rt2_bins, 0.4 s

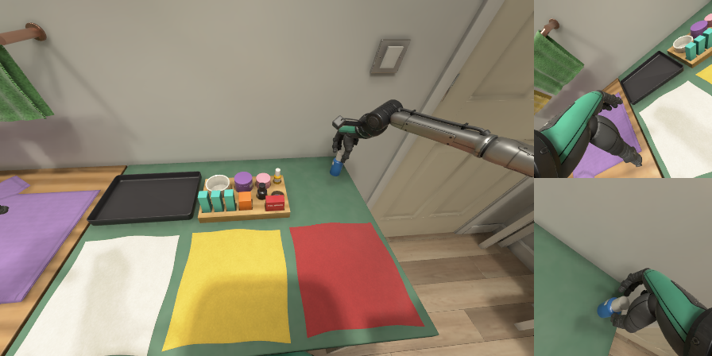R 672 -316 870, 0 0 -100, 100 1 0, 42, tips 15 18 125, 23 75 126, 6 75 126, -10 41 66, -21 39 59. L 330 432 1010, -1 1 -100, -100 0 1, 96, tips 15 12 123, 21 -106 124, 4 -106 125, -13 -107 122, -28 -104 102. Base. Head -5 36. Camera 149 -8 1283, 71 -7 -70, -9 -100 1

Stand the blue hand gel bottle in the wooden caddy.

0 128 128 128 128 128 128 179 128 134 128 128 122 128 128 122 128 128 128 128 128 128 128 128 128 128 128 128 128 0 128 128 128 128 128 128 128 128 128 128 128 128 128 128 128 128 128 128 128 128
